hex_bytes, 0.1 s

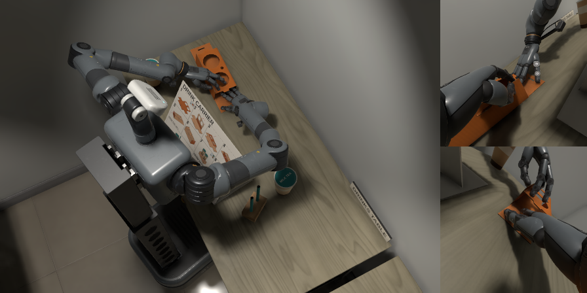R 1 1817 1032, -8 99 11, -55 -13 82, 47, tips 71 88 86, 34 146 93, 6 156 97, -22 148 92. L -133 1736 1104, 26 95 -17, -96 25 -11, 29, tips 26 -70 105, 28 -100 124, 6 -132 118, -15 -77 123. Base. Camera 1792, -4 90 43, 100 4 0

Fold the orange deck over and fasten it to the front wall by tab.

800800800800800800724800800800800800800800800800800800800800800800800800800E068008008008008008008008008008008008007FE800802
